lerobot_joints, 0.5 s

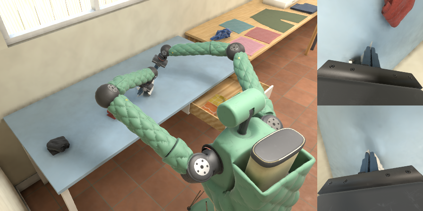R joints 115 22 -126 70 -56 48 75, 1042 -101 910, 35 29 -89, -57 -69 -45, 2. L joints 124 29 -125 102 89 -75 18, 841 143 911, 35 28 -90, 69 57 44, 2. Torso joints 462. Base. Camera -439 757 2031, 64 -39 -66, -52 -85 -1
{"right_j1.pos": 115.3, "right_j2.pos": 22.4, "right_j3.pos": -126.5, "right_j4.pos": 69.8, "right_j5.pos": -56.3, "right_j6.pos": 48.4, "right_j7.pos": 75.3, "right_grip.pos": 2, "left_j1.pos": 124.1, "left_j2.pos": 28.7, "left_j3.pos": -124.9, "left_j4.pos": 102.4, "left_j5.pos": 89.3, "left_j6.pos": -74.9, "left_j7.pos": 17.7, "left_grip.pos": 2, "t1.pos": 461.6, "forward.pos": 0.0, "left.pos": 0.0, "turn_left.pos": 0.0}

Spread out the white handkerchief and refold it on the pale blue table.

{"right_j1.pos": 114.8, "right_j2.pos": 28.3, "right_j3.pos": -126.4, "right_j4.pos": 78.9, "right_j5.pos": -63.2, "right_j6.pos": 41.9, "right_j7.pos": 80.1, "right_grip.pos": 5, "left_j1.pos": 123.6, "left_j2.pos": 26.1, "left_j3.pos": -126.7, "left_j4.pos": 107.3, "left_j5.pos": 85.0, "left_j6.pos": -74.1, "left_j7.pos": 26.1, "left_grip.pos": 0, "t1.pos": 461.7, "forward.pos": 0.0, "left.pos": 0.0, "turn_left.pos": 0.0}
